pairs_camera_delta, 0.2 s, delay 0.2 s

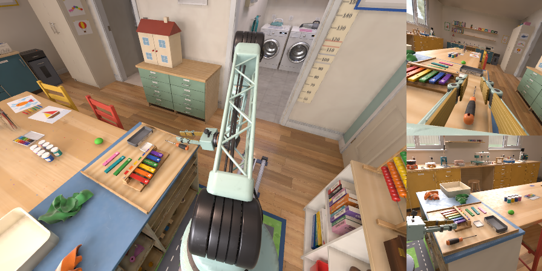R -142 5 1076, -90 -8 42, 35 -70 63, 40. Camera 1648, 0 -72 -69

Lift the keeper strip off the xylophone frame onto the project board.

position x=-47 y=+12 z=-30 rotation rx=+1.7 ry=+1.8 rz=-22.6
